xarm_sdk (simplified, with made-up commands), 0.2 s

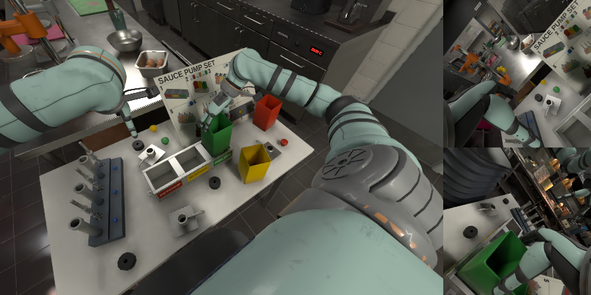R 435 -296 212, 12 -2 -99, 0 100 -2, 81, tips 13 -10 103, 17 84 105, 4 83 106. L 480 -51 319, 0 0 -100, -100 0 0, 81, tips 13 10 103, 18 -89 104, 3 -90 105. Base. Head -36 51. Camera 78 -47 656, 47 -37 -80, -59 -81 3
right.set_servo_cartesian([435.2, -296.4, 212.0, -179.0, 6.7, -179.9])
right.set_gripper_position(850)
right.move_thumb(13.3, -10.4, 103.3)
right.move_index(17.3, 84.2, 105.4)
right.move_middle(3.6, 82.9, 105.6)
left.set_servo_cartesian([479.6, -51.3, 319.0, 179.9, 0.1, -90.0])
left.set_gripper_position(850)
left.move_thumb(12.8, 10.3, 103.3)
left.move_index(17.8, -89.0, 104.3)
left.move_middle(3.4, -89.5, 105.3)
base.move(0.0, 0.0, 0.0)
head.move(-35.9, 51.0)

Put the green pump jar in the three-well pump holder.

right.set_servo_cartesian([431.0, -296.6, 207.7, -179.0, 6.7, -179.9])
right.set_gripper_position(704)
right.move_thumb(12.9, 12.2, 107.1)
right.move_index(17.6, 72.3, 108.2)
right.move_middle(3.6, 73.3, 106.0)
left.set_servo_cartesian([479.5, -51.2, 319.0, 179.8, 0.2, -90.0])
base.move(0.1, -0.1, 0.0)
